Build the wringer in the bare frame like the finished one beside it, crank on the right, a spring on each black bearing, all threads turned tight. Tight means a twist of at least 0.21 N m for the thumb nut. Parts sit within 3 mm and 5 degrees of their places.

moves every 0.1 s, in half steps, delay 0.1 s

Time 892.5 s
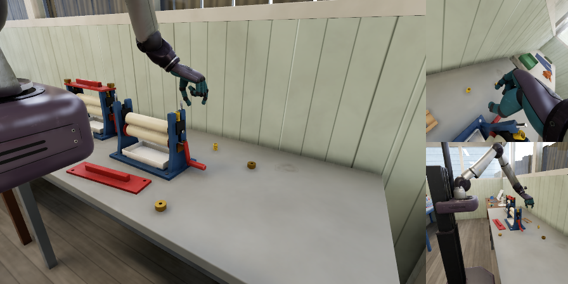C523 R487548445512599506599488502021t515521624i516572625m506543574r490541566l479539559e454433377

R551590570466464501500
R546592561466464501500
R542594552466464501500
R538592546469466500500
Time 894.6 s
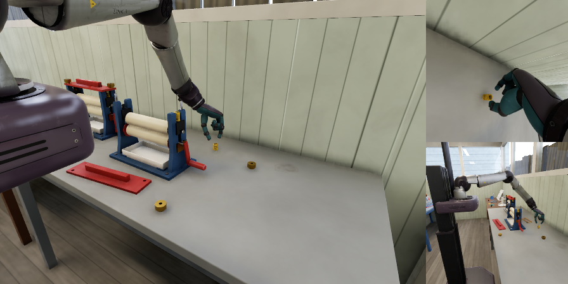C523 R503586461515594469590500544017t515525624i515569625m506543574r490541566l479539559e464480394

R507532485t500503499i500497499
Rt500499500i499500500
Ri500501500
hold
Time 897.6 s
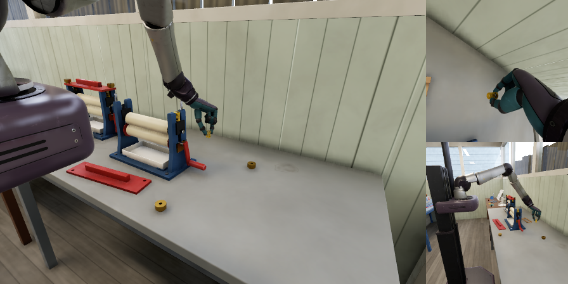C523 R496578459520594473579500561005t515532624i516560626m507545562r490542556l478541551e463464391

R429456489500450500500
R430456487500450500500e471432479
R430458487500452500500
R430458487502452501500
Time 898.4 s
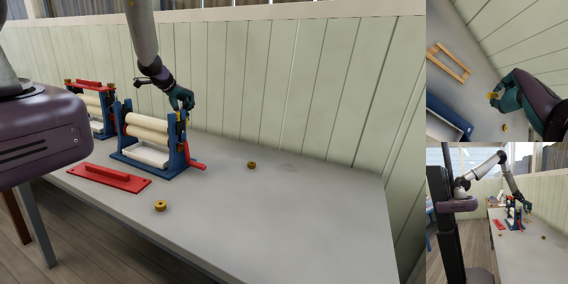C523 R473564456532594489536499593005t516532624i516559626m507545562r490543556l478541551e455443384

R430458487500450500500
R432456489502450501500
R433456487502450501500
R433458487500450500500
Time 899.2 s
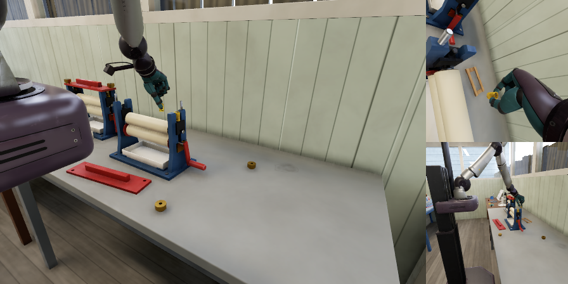C523 R453552454533594506485499599005t517532624i516560625m507545562r490543556l478541551e455430374

R436456487502450501500
R435458488500450500500
R435458488500450500500
R433458487500450500500t500511497
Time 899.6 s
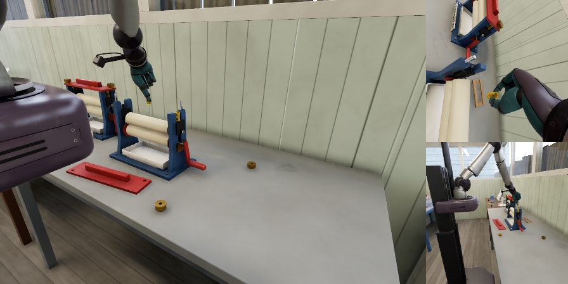C523 R440544453530594517455498589005t517532624i516560625m507545562r490543556l478541551e457426369

R433456487500450500500
R435456488502450501500
R435458488502450501500
R439468489502454501500
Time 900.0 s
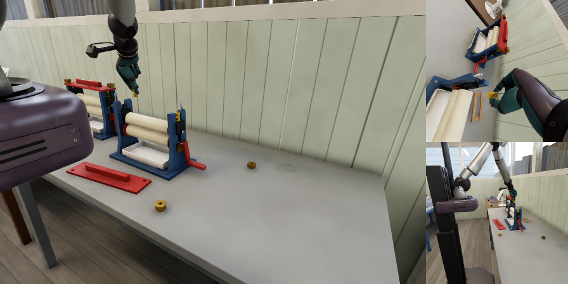C523 R429538452524594524432498573005t516532624i516559625m507545562r490543556l478541551e458423365

R446486490500460500500
R459508493500470500500
R475524495499480502500
R491530495
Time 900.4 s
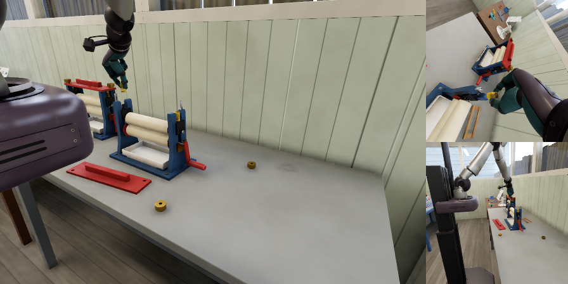C523 R420535451518594530417498556005t516532624i516559625m507545562r490543556l478541551e461424365

R498526496
R501518496
R500510497
R500506497
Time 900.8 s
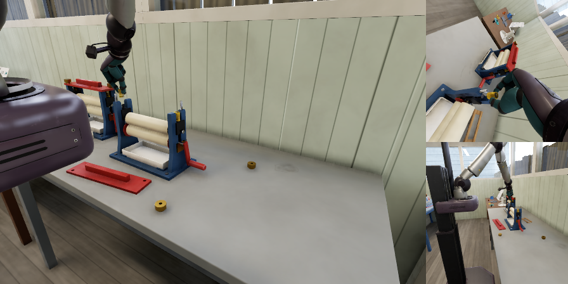C523 R419539451516594530415498552005t516532624i516559625m507545562r490543556l478541551e464428367

hold
hold
Rt499511497
hold
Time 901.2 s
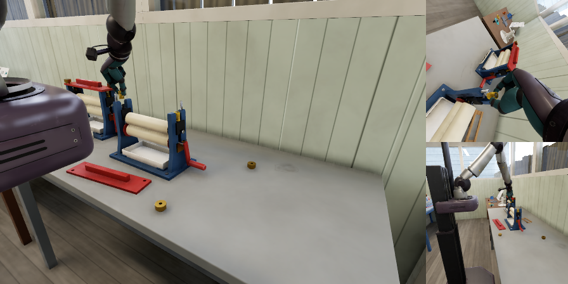C523 R419540451516594530415498552005t516532624i516559625m507545562r490543556l478541551e464429368

hold
R504506495503502500500
R505516497
R505522497
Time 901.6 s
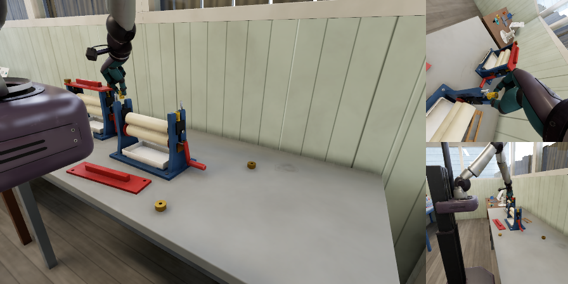C523 R419540451516594530415498552005t515532624i516559625m507545562r490543556l478541551e465429368

R503526497503500500500
R501524496
R501524496
R499524494
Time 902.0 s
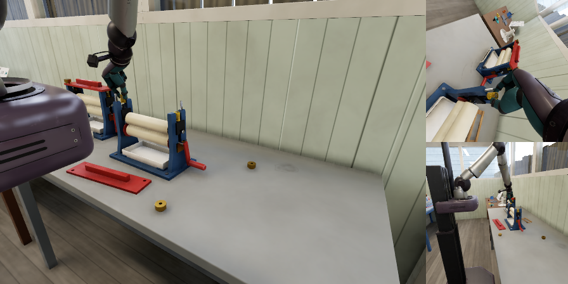C523 R419544451516594531415497553005t515532624i516559625m507545562r490543556l478541551e468432370

R498524496
R498518496
R500510497
hold
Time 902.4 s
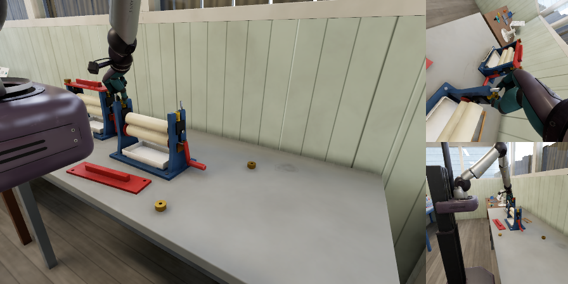C523 R419549451516594531415497553005t515532624i516559625m507545562r490543556l478541551e470436372

hold
hold
Rt501508498i501491497
R501496498t500503499i500497499
Rt500499500i500501500
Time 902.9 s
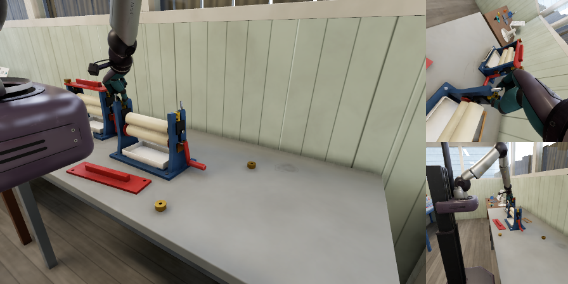C523 R419549451516594531415497553006t515532624i516559625m507545562r490543556l478541551e470436372

Rt500497500i500503500
Rt500495500i500505500
Rt500493500i499508500m500499505r500498504l500499504
Rt500496500m500499504r500499504l500499503
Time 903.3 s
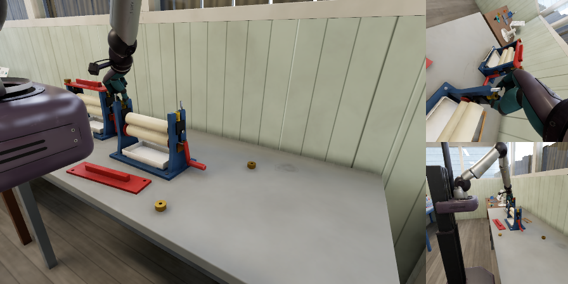C523 R419549451516594531415497553011t515528624i516563626m507545562r490543556l478541551e470436372

Ri500503500m500499507r500498507l501498505
R499486492m500500504l501500503
R494464485r500500503l500500503
R491440480500502500500m500500502r500500502l500500503
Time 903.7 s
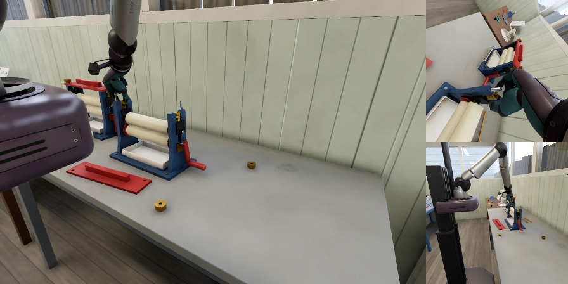C523 R419549451516594531415497553017t515524624i515569626m507543569r490540563l478540556e470436372

R490422477500504500500r500500502l500500502
R492422481499508502500m499500502
R496432486499510502500m499500502r500500502l501500501
R498450493499510502500m500500502
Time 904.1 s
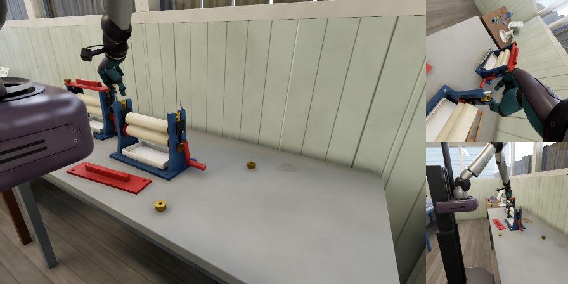C523 R417538448517594531416497554017t515524624i515569626m507543571r490541565l478540558e465427365

R499466494500508500500m500500502
R500478497500506500500l500499500
R500486497
hold
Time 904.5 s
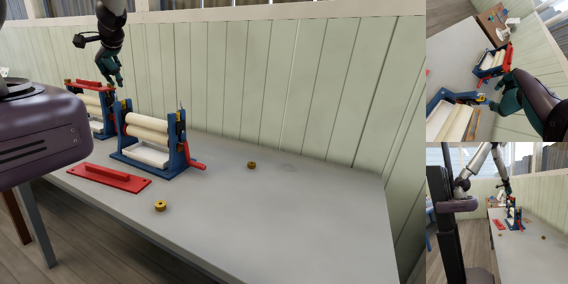C523 R417532447518594530419497558017t515524624i515569626m506543573r490541566l479539559e459421361

hold
hold
hold
Rt500496501i500505501m500500505
Rt500485502i500514501m499504521
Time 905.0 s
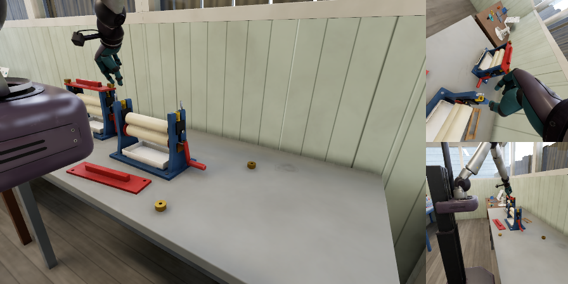C523 R417531447518594530419497559017t515524624i515569626m506543574r490540566l478539559e459420361

Rt500474501i503527500m498526542
Rt500471499i507529498m499549544
Rt500478497i505518498m500556527
Ri505510498m502534507
